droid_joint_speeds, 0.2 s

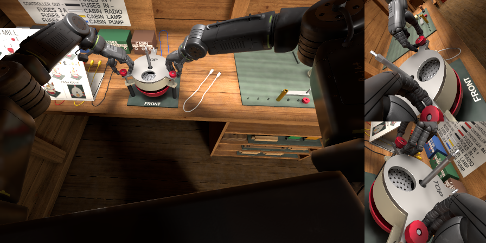R joints 98 26 -119 83 81 -31 30, 616 -56 981, 1 0 -100, 79 61 0, 23, tips 12 22 105, 15 66 106, 5 49 106, -9 34 56, -17 33 50. L joints 81 20 -90 34 125 -72 -80, 654 150 983, 0 1 -100, -9 100 1, 32, tips 13 -16 104, 20 -62 105, 5 -61 105, -8 -34 56, -18 -33 50. Torso joints 792. Base. Camera 126 -13 1445, 49 -7 -87, -15 -99 0

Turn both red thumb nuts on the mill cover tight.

[0.00, 0.00, 0.00, 0.00, 0.00, 0.00, 0.00, 0.75, 0.000, 0.000, 0.000, -0.002, 0.028, 0.003, 0.000, -0.017, 0.001, 0.000, 0.000, 0.000, 0.000, 0.000, 0.000, 0.00, 0.00, 0.00, -0.01, 0.00, 0.00, 0.00, 0.62, 0.000, 0.000, 0.000, 0.000, 0.000, 0.000, 0.000, 0.000, 0.000, 0.000, 0.000, 0.000, 0.000, 0.000, 0.000, 0.000, 0.000, 0.000, 0.00]
